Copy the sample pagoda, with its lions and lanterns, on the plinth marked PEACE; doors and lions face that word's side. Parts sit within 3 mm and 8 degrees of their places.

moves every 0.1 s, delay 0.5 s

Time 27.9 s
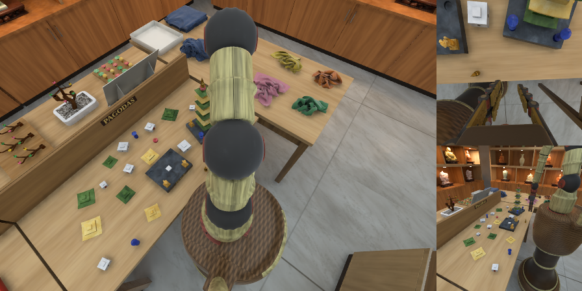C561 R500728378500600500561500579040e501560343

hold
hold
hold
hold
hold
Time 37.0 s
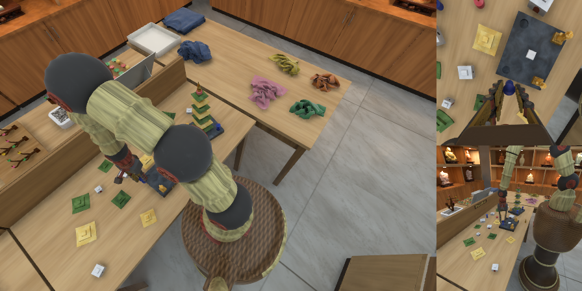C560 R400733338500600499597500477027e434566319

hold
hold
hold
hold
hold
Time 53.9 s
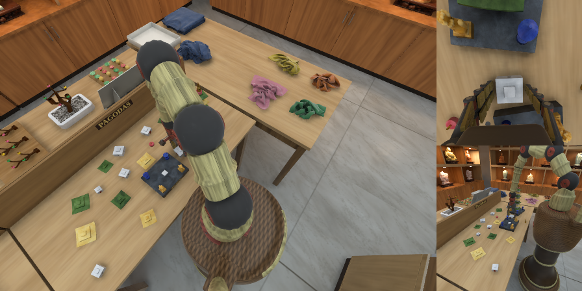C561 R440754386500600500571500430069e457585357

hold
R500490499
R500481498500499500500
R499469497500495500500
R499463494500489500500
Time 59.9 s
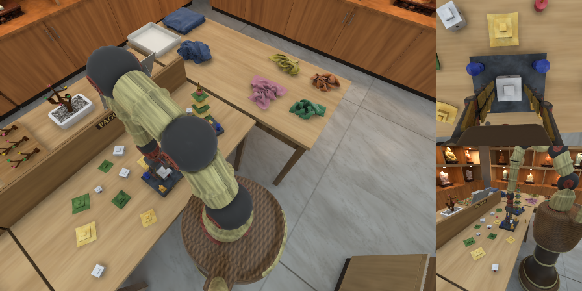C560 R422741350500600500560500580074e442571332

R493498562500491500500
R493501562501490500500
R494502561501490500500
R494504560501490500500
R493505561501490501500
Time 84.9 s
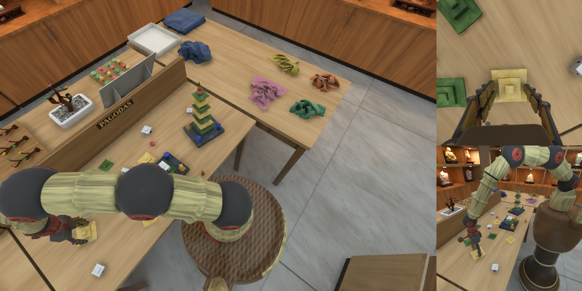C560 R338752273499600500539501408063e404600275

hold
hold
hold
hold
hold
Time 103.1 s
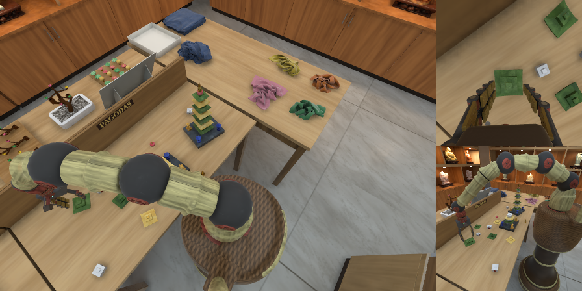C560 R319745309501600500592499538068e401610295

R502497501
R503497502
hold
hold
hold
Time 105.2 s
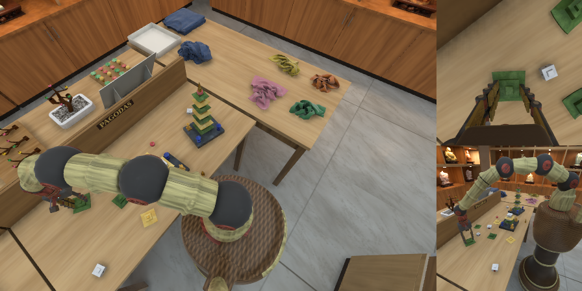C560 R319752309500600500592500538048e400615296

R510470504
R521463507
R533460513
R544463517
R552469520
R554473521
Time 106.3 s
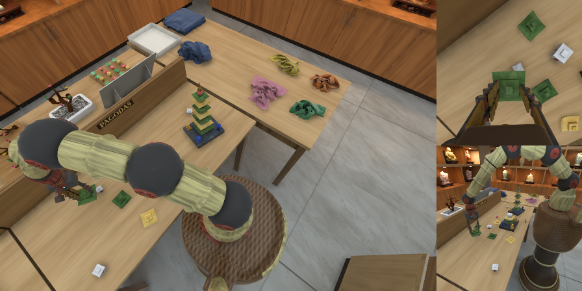C560 R340731317498600500592502538047e414584301

R558481522500486498500
R558482522500484499500
R558482522500483499500
R558481522500483499500
R557481522500484499500
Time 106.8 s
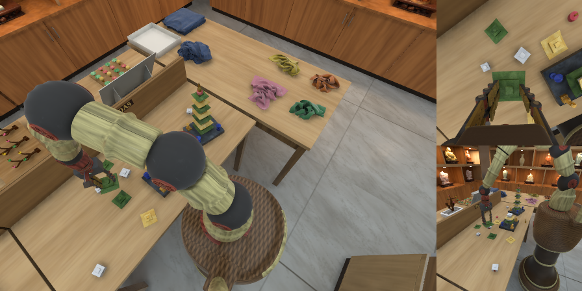C560 R369722328498600500590502544047e431566307

R554483521500485499500
R549486519500487499500
R541491516501491499500
R534497513501494499500
R523504509
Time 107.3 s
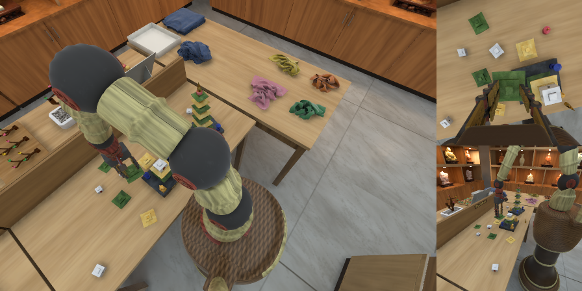C560 R398713340499600499573501568047e449554312

R514509505500499499500
R506509502
R502507500
hold
hold
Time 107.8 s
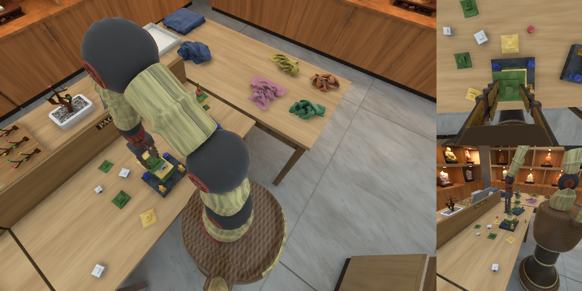C560 R419709349499600500560501580047e460549315

R501498499
hold
hold
hold
R500498499
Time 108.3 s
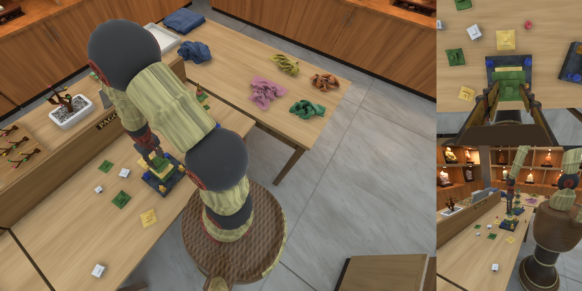C560 R422713349500600500560500580047e459551317

R500498498
hold
R500498499
hold
hold
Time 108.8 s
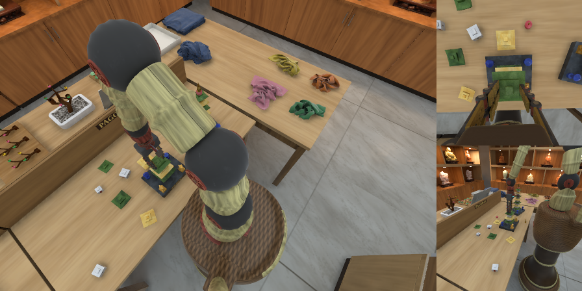C560 R422714349500600500560500580047e459552317

hold
hold
hold
R502500500
R502503501
R501504501
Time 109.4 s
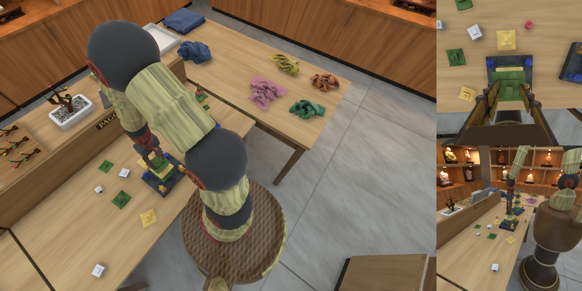C560 R421714349500600500560500580047e458552317

R501504500
R501503500
R501502499
hold
R501499499
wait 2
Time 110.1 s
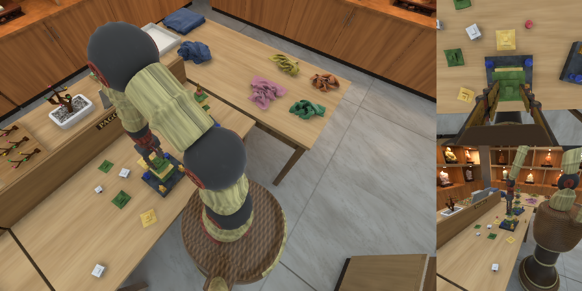C560 R422716349500600500560500580047e457554319

R501500500500500500515
hold
hold
hold
hold
hold
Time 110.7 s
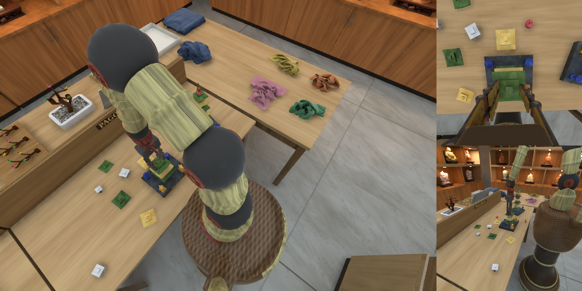C560 R421717350500600500560500580047e457554319

R501498499
hold
hold
R499490499
R496482500
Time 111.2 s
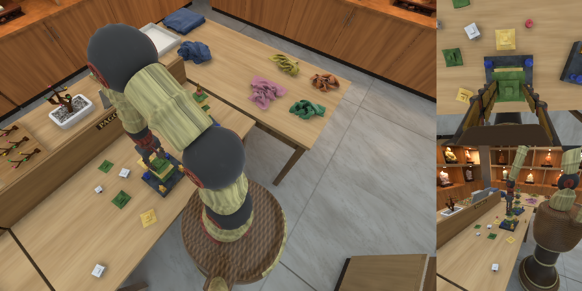C560 R421717350500600500560500580062e457554319

R485477500500499500500
R474479499499497500503
R457485501500494500500
R446494501500491500500
R441508500500489500500
R443520500499488500500
R448532500500488501500
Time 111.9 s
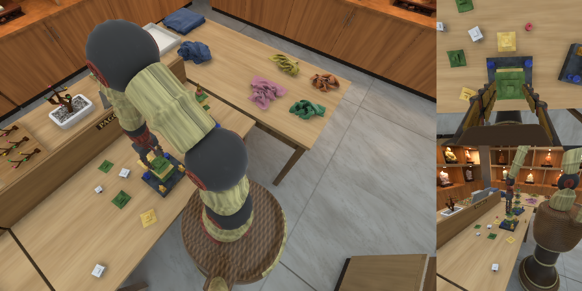C560 R417710349500600500559500581062e457550316

R452539500500488502500
R459544500500489502500
R463544500500489502500
R471539500500492502500
R478533500500495502500
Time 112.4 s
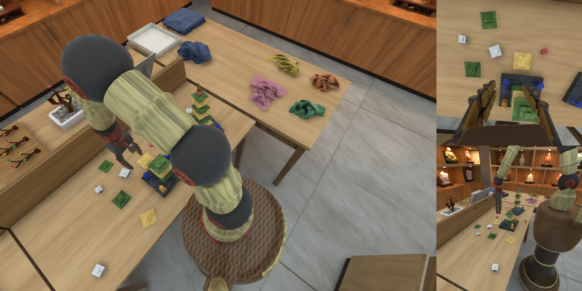C560 R389714350501600500544500590065e440562317

R487525501501497502500
R494520501
R498513500
R501509500
R501504500
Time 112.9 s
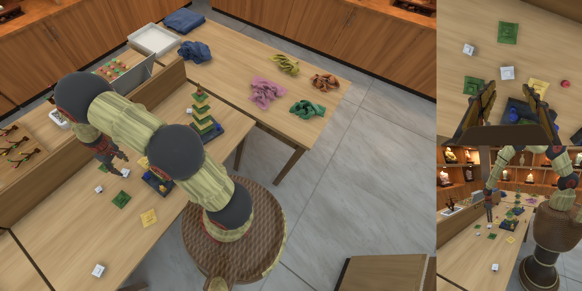C560 R369736349501600499528500596065e424583320

hold
R501498500500500500500
hold
hold
hold
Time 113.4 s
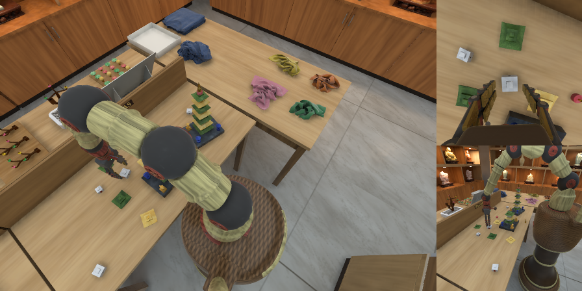C560 R366744349500600500526500597065e421589321

hold
hold
R502498501
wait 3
R501505501
R501512501
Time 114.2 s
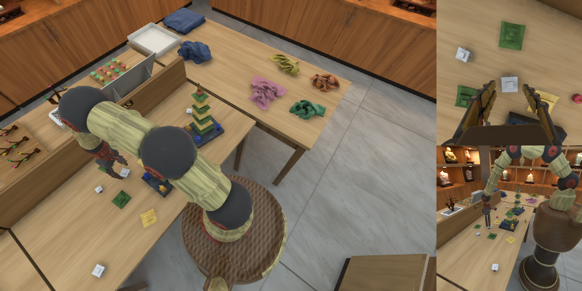C560 R366745349500600500526500597066e421589321

R502516501
R501515500500499500485
R502512500
R501508500500500501500
hold
R501500500
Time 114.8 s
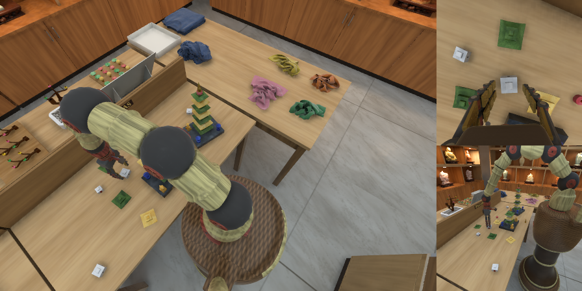C560 R366748350500600500526500597066e419593322

R501498500
R501498500500500500480
R501498500
hold
hold
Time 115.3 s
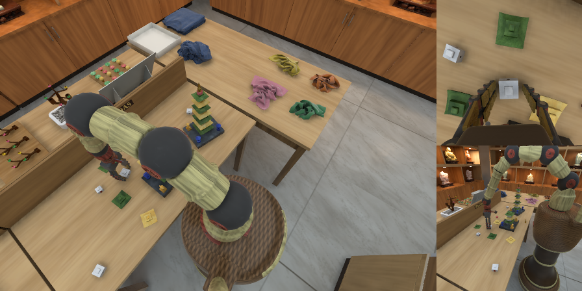C560 R366754350500600500525500597059e419596323

hold
hold
R502490500
R503480500
R507466500500497500500
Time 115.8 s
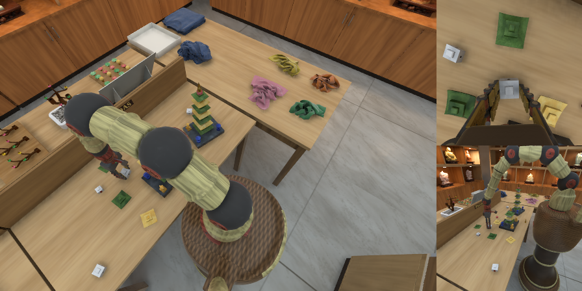C560 R366754350500600500525500597044e418596323

R514457500499493500500
R523450500499484500500
R531449500500476499500
R538450500500471499500
R542452499499469499500
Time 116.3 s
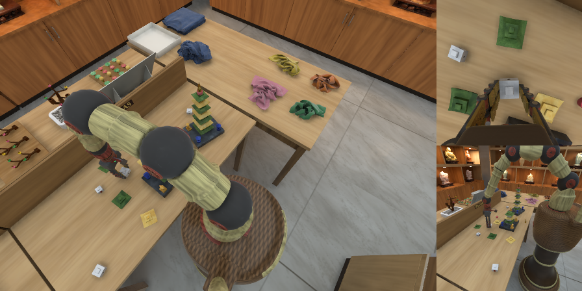C560 R368747349500600500524500597044e421590322

R545454499499468499500
R546456499500467499500
R548459499500468499500
R549464499499469499500
R548473499499472499500
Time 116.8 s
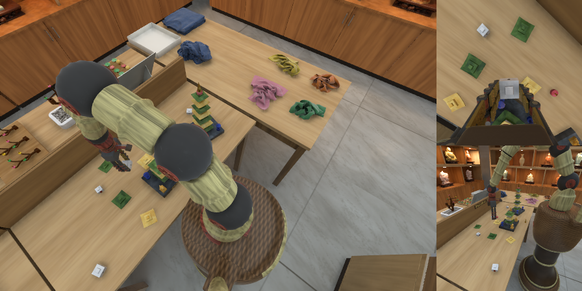C560 R383722350499600500482500598044e437567318

R545484499500477499500
R541498499500483499500
R535508499500488499500
R523514499
R512515499500498499500
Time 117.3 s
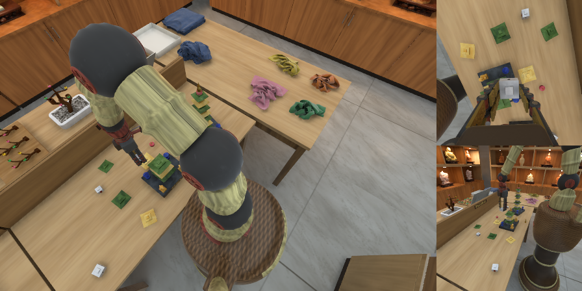C560 R407702350499600500433499574044e457548313

R506513499
R502509499
hold
R502500499
hold
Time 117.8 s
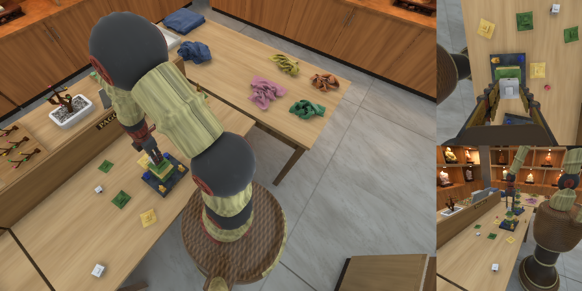C560 R421707349500600500420500560044e462548314

hold
hold
hold
R500498499
hold
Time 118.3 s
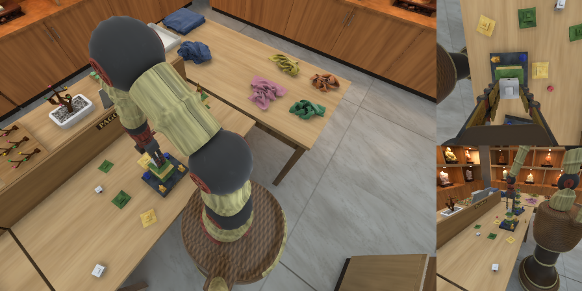C560 R422709349500600500420500560044e461549315

R500499499
hold
hold
hold
hold
hold
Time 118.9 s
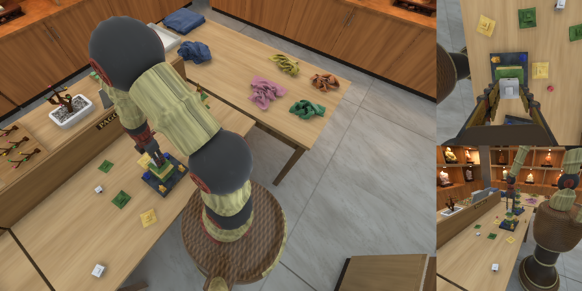C560 R422710349500600500420500560044e461549315

hold
R502500500
R502502500
R502504500
R501504500
R501503499
R501502499
R501500499
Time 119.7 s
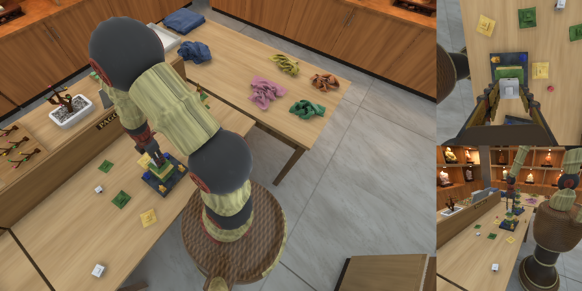C560 R422711349500600500420500560044e461550316

hold
hold
R501500499500500500515
hold
hold
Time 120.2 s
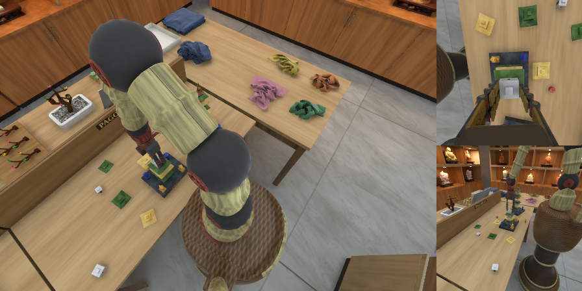C560 R422713349500600500420500560044e460551317

hold
hold
hold
hold
R501498500
hold
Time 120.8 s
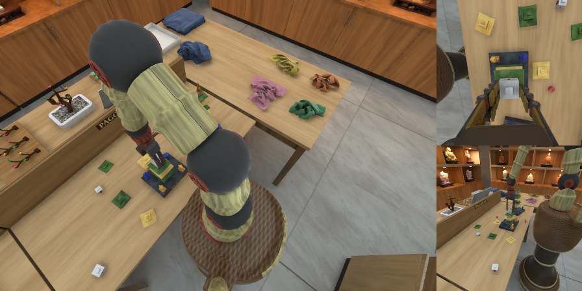C560 R422713349500600500420500560047e459551317

hold
R501491500
R500482500
R498473501
R494470503500500500504
R484473510
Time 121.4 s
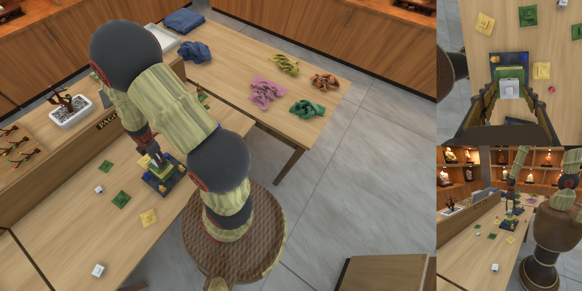C560 R422713349500600500420500560059e459551317

R475481517
R471495520
R470508521
R472524519
R473536518500499500500
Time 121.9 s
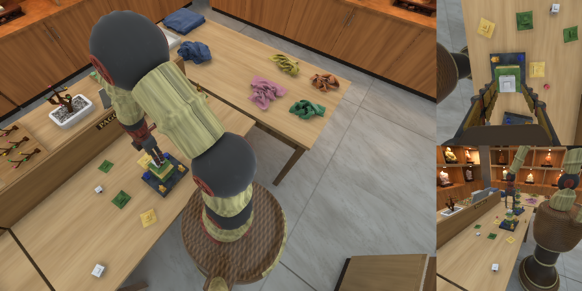C560 R418701352499600501420499560059e464545313

R475547516
R477552515
R481553513
R484550511
R488542508
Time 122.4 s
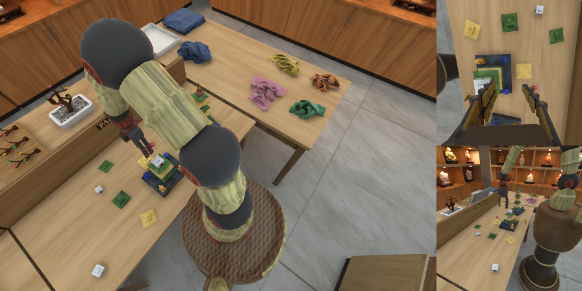C560 R403708361501600499420501560063e452556321

R491534506
R495525503
R498519501
R499512500
R500508500
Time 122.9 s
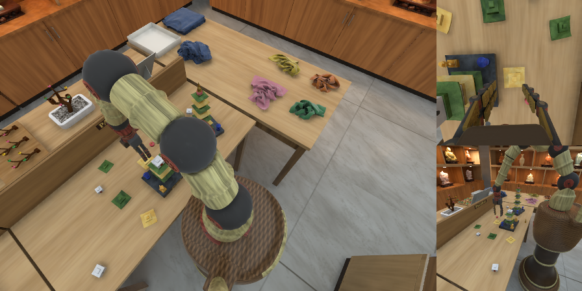C561 R393735368501600499420502560063e438577332

hold
R501500499
hold
Re494499506
hold
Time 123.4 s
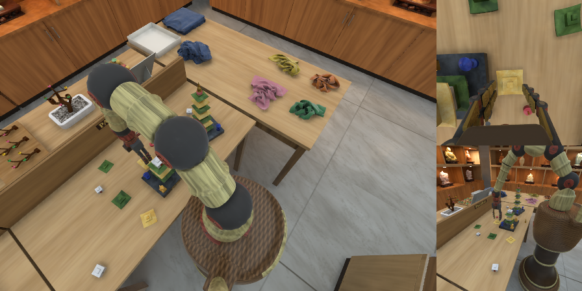C560 R391745369501600500420501560063e434586335

hold
R501503500500499500500
R501508501
R501512500
R501512500500500501486
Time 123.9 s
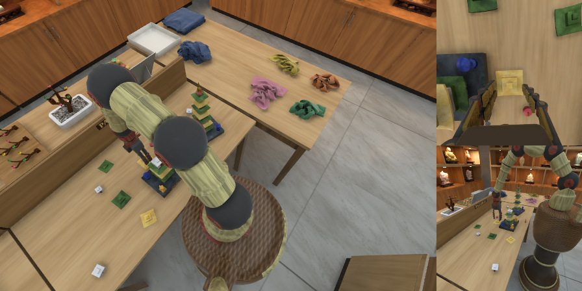C560 R391745369500600500420500560063e433585336

R501510499
R501506499
R501503499
hold
hold
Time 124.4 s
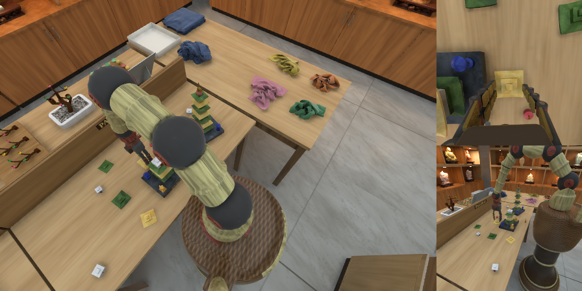C560 R391750370500600500419500559063e432589337

R500498499500500500484
hold
R501498499
hold
hold
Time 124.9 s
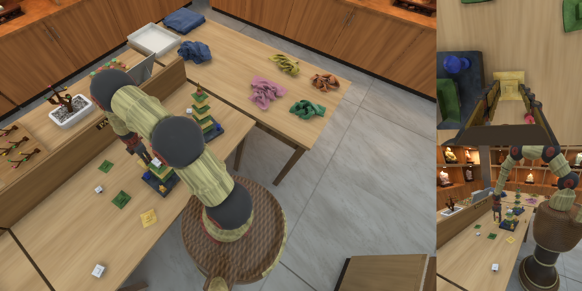C560 R391752370500600500419500559049e431591338

hold
hold
hold
hold
R500490499
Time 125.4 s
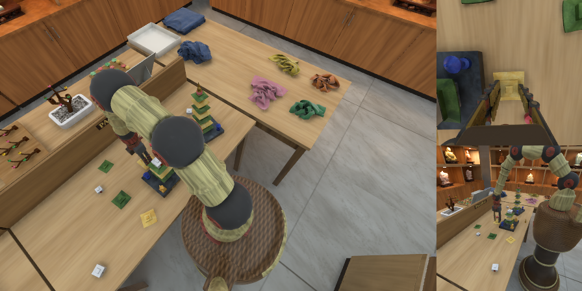C560 R391752370500600500419500559042e431591337

R500480499
R501464500
R503452498
R505442497
R508437494
R513435491
R518436488
R525444483500501499500
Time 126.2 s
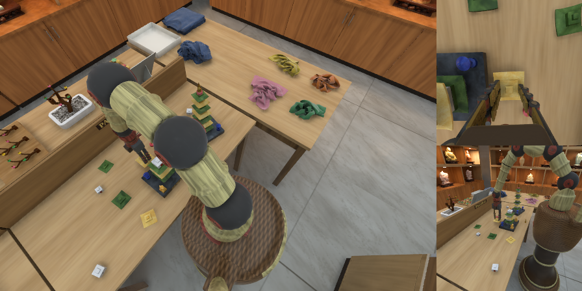C561 R392740369499600500419499559042e436581334

R532453478
R539465473
R542474471
R540485472
R535493477499501499500
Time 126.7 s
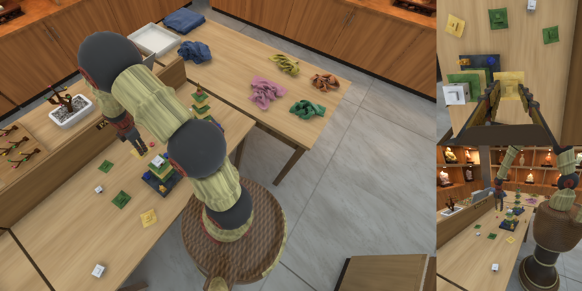C560 R399709364499600501420499559042e450557323

R524502484
R514509491
R506510496
R502508499
hold
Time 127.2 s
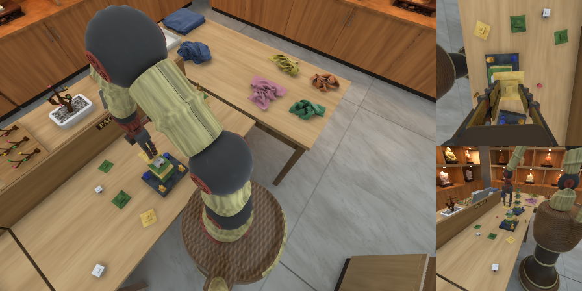C560 R418698352499600501420499560042e465543312

hold
R502498499
hold
hold
hold
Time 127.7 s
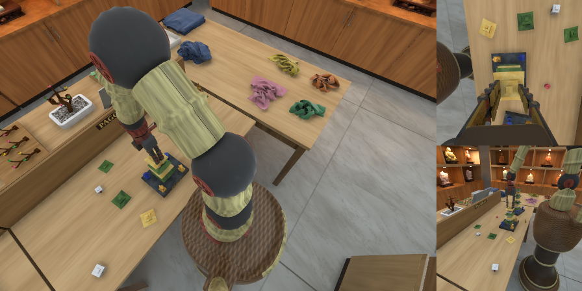C560 R422702349500600500420500560042e465545312

hold
hold
hold
hold
hold
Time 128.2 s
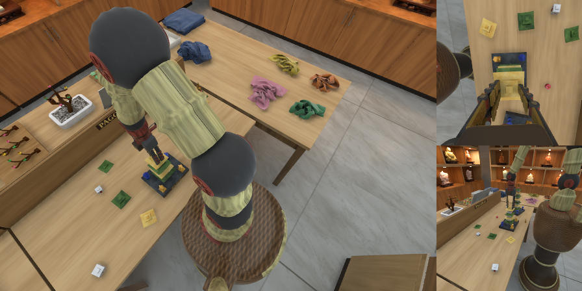C560 R422703349500600500420500560042e465545312

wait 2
R501500499
R501503499
R501504499
R500504500
R500502500
R501502499
hold
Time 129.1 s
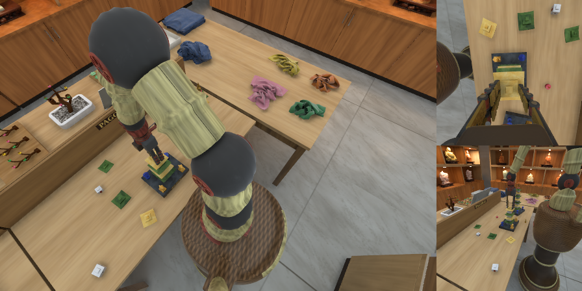C560 R422703349500600500420500560042e464545313

hold
hold
R501499500500500500515
hold
hold
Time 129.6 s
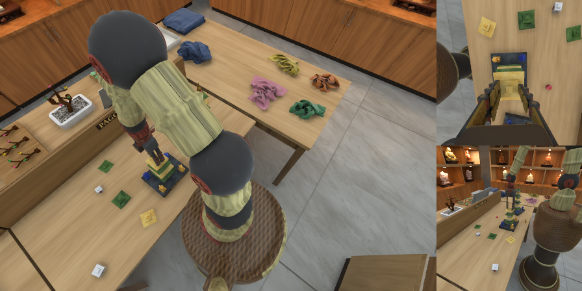C560 R422706349500600500420500560042e463547314

hold
hold
hold
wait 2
R501491498
R499483495
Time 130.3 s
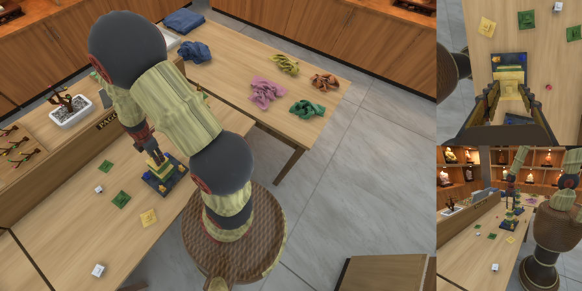C560 R422706349500600500420500560056e463547314

R494478485500501500500
R488479474500503500503
R480484461500506500500
R475490451500510500500
R472497445500515500500
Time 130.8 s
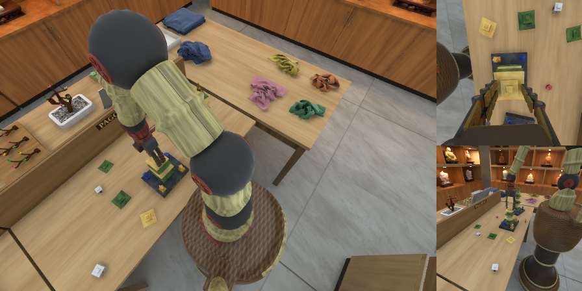C560 R422703348500600500420500560057e465545312

R471504443499518500500
R472511444499520500500
R472515445499521501500
R473518446499521501500
R474521446499520501500
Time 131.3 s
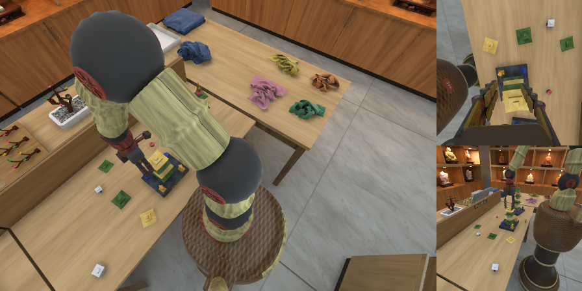C560 R411696328500600501430499572060e463541299

R474523447499520501500
R474525447499521501500
R474526448498521501500
R474526449498521501500
R474527449499521501500
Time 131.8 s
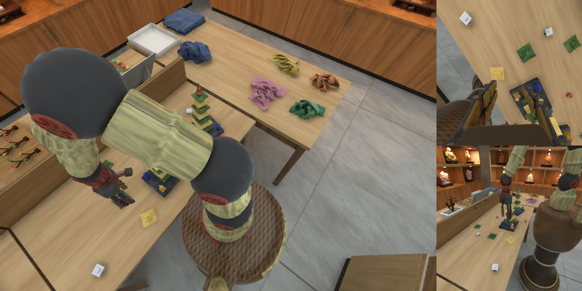C560 R396705299501600502461499592060e450547288

R475528449499520501500
R475528448499520501500
R475527449499520501500
R476526452499517501500
R477525456499514501500
